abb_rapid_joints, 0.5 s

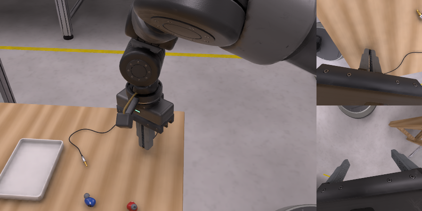R joints 130 -7 -106 89 -69 40 -172, 454 50 171, 0 0 -100, 0 100 0, 110. L joints -31 129 11 119 -52 17 63, 411 472 29, 0 0 -100, 97 24 0, 5. Torso joints 582. Camera 23 770 535, 58 -50 -64, -65 -76 0
T_ROB_R: MoveAbsJ [130.3,-7.4,-105.7,88.8,-69.1,40.4,-171.9], vmax, fine, tool0;
T_ROB_R: g_MoveTo 110.0;
T_ROB_L: MoveAbsJ [-31.2,128.9,11.4,119.0,-52.0,16.7,63.3], vmax, fine, tool0;
T_ROB_L: g_MoveTo 4.7;
Set_torso [582.1];

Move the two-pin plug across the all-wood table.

T_ROB_R: MoveAbsJ [130.3,-7.4,-105.7,88.8,-69.1,40.3,-171.8], vmax, fine, tool0;
T_ROB_L: MoveAbsJ [-40.3,135.8,23.0,123.9,-49.5,13.8,60.6], vmax, fine, tool0;
T_ROB_L: g_MoveTo 0.0;
